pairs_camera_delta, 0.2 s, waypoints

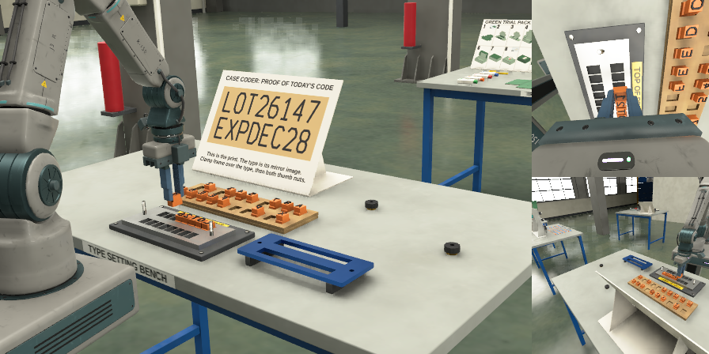R -201 35 1464, 5 95 30, 66 -26 70, 21. Base. Camera 535, -5 -95 -29

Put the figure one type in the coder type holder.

position x=+0 y=+7 z=-2 rotation rx=-0.2 ry=+0.0 rz=+0.1 grip=-21 | base forward=+0 left=+0 turn_left=+0.0
